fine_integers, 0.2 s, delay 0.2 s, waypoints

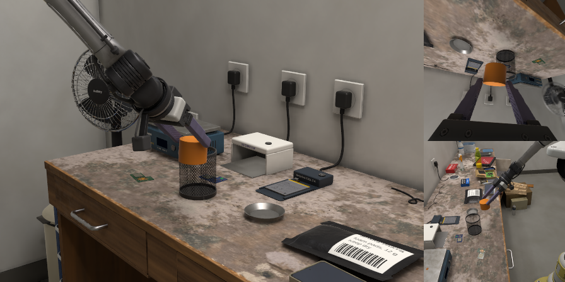R 492 203 155, 29 71 -64, -92 38 0, 54. Camera 646 -822 448, -11 96 -28, 99 11 0
49221,20295,15477,-12990,19427,6155,5359

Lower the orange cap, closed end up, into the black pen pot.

49231,19156,9653,-13218,19703,5969,5175
